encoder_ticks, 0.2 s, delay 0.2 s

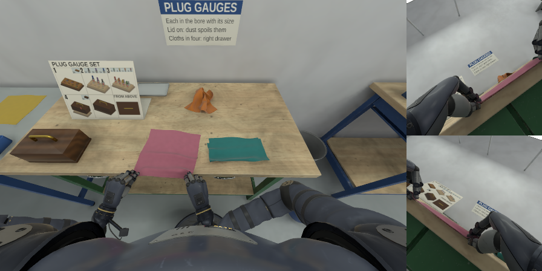R joints 30 17 -117 104 -76 -93 104, 320 65 910, 81 30 -50, 47 18 86, 0, tips 16 41 125, 24 49 125, 7 52 126, -10 43 56, -22 41 51. L joints 29 73 -115 109 -99 -86 148, 327 299 910, 82 -25 -51, -49 14 -86, 0, tips 16 -42 125, 23 -51 126, 7 -50 126, -10 -43 56, -22 -42 51. Torso joints 792. Base. Head 0 54. Camera 122 0 1494, 58 0 -81, 0 -100 0
2390,2241,721,3229,1183,990,3227,0,16,41,125,24,49,125,7,52,126,-10,43,56,-22,41,51,2372,2877,744,3287,925,1071,3726,0,16,-42,125,23,-51,126,7,-50,126,-10,-43,56,-22,-42,51,792,0,0,2048,2049,2667

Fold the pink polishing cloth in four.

2436,2267,761,3339,1293,1017,3176,0,19,72,109,20,36,119,4,35,117,-10,43,56,-21,41,51,2433,2966,767,3402,979,1211,3721,0,18,-69,112,19,-35,119,5,-36,118,-10,-43,56,-21,-42,51,792,0,0,2048,2049,2667
